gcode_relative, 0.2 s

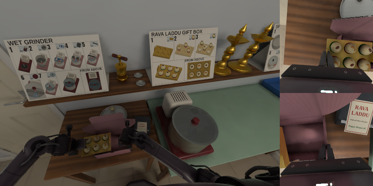R 396 20 873, 21 1 -98, 4 -100 0, 5. L 402 296 925, 31 2 -95, 5 -100 0, 2. Base. Head -9 46. Camera 134 -10 1602, 69 -11 -72, -15 -99 0

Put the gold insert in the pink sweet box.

T1 G91 G1 X0.0 Y0.0 Z0.0 A0.0 B0.0 C0.0 S0.0
T2 G91 G1 X6.7 Y-42.6 Z-0.3 A-0.1 B0.1 C-0.2 S0.0
